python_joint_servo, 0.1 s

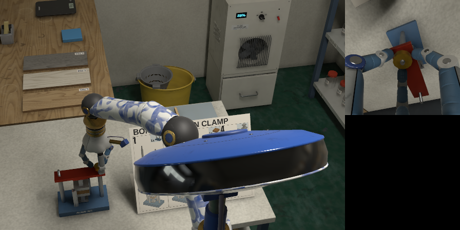R joints 15 40 34 74 -22 71 -87, 608 47 176, 2 1 -100, -26 96 1, 34, tips 0 -25 146, 22 13 147, -22 12 147. Torso joints 548. Base. Camera -457 548 1362, 61 -46 -64, -59 -81 2
arm.servo_j([0.270, 0.707, 0.589, 1.287, -0.381, 1.242, -1.515])
arm.gripper.move(0.034)
arm.move_thumb(0.000, -0.025, 0.146)
arm.move_index(0.022, 0.013, 0.147)
arm.move_middle(-0.022, 0.012, 0.147)
torso.move(0.548)
base.move(0.000, 0.000, 0.000)

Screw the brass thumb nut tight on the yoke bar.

arm.servo_j([0.321, 0.736, 0.692, 1.283, -0.461, 1.266, -1.989])
arm.gripper.move(0.033)
arm.move_thumb(0.000, -0.024, 0.146)
arm.move_index(0.020, 0.012, 0.147)
arm.move_middle(-0.021, 0.012, 0.147)
